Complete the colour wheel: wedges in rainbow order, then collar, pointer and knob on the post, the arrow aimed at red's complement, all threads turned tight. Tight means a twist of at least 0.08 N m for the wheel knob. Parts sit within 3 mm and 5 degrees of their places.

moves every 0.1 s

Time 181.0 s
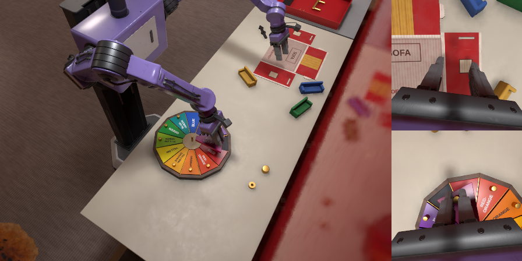C557 R527733388535591479451499413012e447625384 L609733512533590471434500425048e524654568

R526532537501476499500 L510501578501510500500
R517533525501486499500e525522507 L507500578501509500500
R509524513 L503500578501509500500
L499499579501509500500
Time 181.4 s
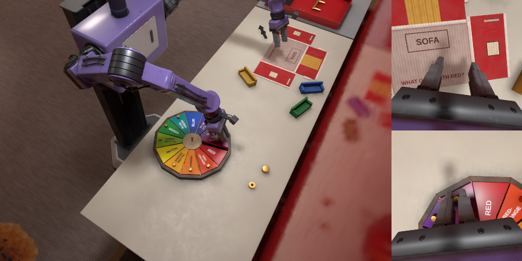C557 R533742396539591486466500406012e455632385 L611733536530590469427500432048e518663578

R501505501 L496500579500508500500
L493500578500508501500
L489502577500507501500
L486505577501507501500
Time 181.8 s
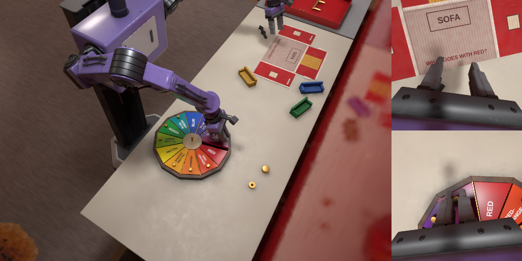C557 R533743396539591486466500406012e456633386 L608733560527590466421500438048e511672584

L484513574501506500500
L482521569501506500500
L485528553
L489529537501504500500
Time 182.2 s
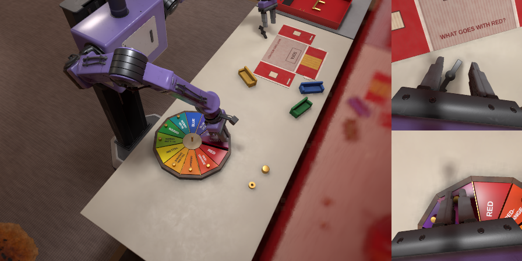C557 R533743396539591486466500406012e456633386 L603740580525590464418500443048e507680586

L494522520
hold
L499504504501500500500
Le501496500
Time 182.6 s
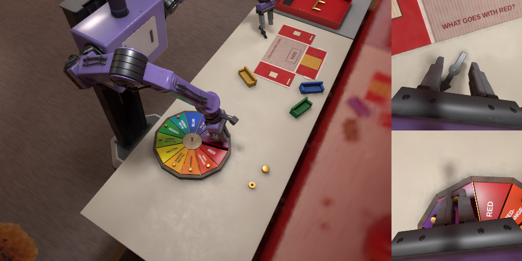C557 R533743396539591486466500406012e456633386 L602744584524590464417500444048e508680585

hold
hold
hold
hold
R500502499
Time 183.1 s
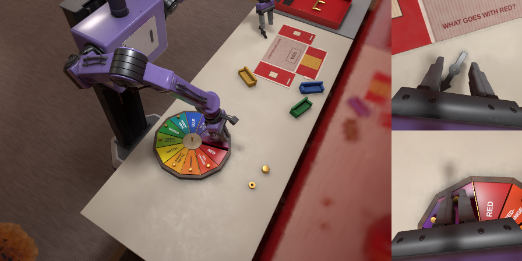C557 R533743396539591486466500406012e456632386 L602744584524590465417500444048e508679585

R501504499
R501506498
R501507499
R500506499
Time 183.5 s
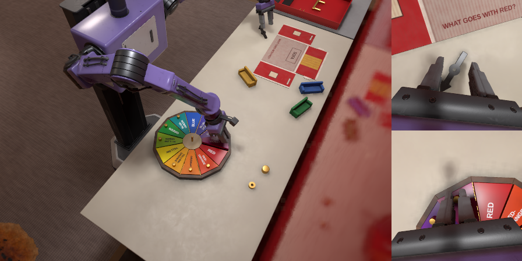C557 R533744396539591486466500406012e457634386 L602744584524590465417500444048e508679585

R499506500
R499505500
R499506500
R499506500
